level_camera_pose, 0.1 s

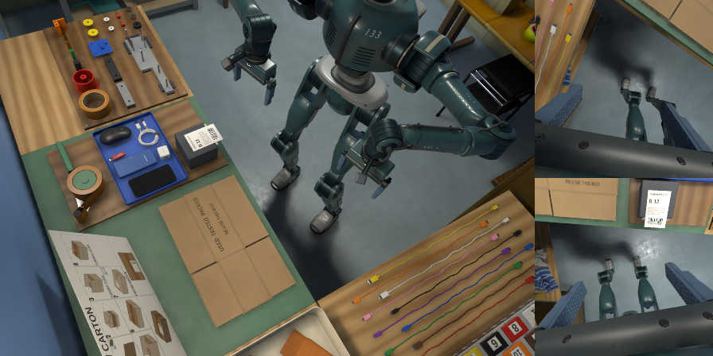R 50 870 772, 0 100 0, -73 0 69, 110. L 345 924 525, 0 100 0, -73 0 69, 110. Base. Camera 1268, 9 87 49, 99 -11 0
R513717443500600500427500569110 L586731381500600500427500569110 B500500500

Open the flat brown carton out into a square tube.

B513528480
